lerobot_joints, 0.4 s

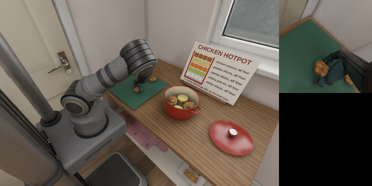R joints 49 52 54 120 -11 15 -69, 433 105 23, 0 0 -100, 38 92 0, 54, tips 13 6 105, 18 72 105, 4 72 105. Torso joints 572. Base. Camera -33 -431 625, 49 56 -67, 72 -69 -4
{"j1.pos": 49.0, "j2.pos": 51.5, "j3.pos": 53.9, "j4.pos": 119.6, "j5.pos": -10.6, "j6.pos": 15.5, "j7.pos": -68.9, "grip.pos": 67, "thumb_x.pos": 12.7, "thumb_y.pos": 6.0, "thumb_z.pos": 104.6, "index_x.pos": 17.6, "index_y.pos": 72.3, "index_z.pos": 105.5, "middle_x.pos": 3.7, "middle_y.pos": 72.4, "middle_z.pos": 105.2, "t1.pos": 571.6, "forward.pos": 0.0, "left.pos": 0.0, "turn_left.pos": 0.0}

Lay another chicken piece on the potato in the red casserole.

{"j1.pos": 48.7, "j2.pos": 51.8, "j3.pos": 53.6, "j4.pos": 119.5, "j5.pos": -10.7, "j6.pos": 15.2, "j7.pos": -68.9, "grip.pos": 57, "thumb_x.pos": 12.7, "thumb_y.pos": 12.5, "thumb_z.pos": 104.5, "index_x.pos": 17.6, "index_y.pos": 66.3, "index_z.pos": 105.5, "middle_x.pos": 3.7, "middle_y.pos": 65.9, "middle_z.pos": 105.2, "t1.pos": 571.6, "forward.pos": 0.0, "left.pos": 0.0, "turn_left.pos": 0.0}
